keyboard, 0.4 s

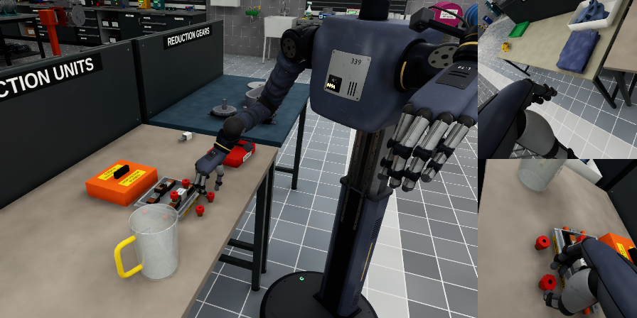R -81 611 906, 0 100 0, -80 0 -60, 33, tips 15 23 124, 24 71 125, 6 71 125, -10 41 64, -22 39 58. L 244 212 392, 0 100 0, 82 0 58, 96, tips 15 12 123, 21 -106 124, 4 -106 125, -13 -107 122, -28 -104 102. Base. Camera 659, 1 48 88, 100 -2 0

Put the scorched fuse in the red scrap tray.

R> a56 r36 w6 e21 z4 thumb 0 -2 0 index 0 2 0 middle 0 1 0 little 1 0 0
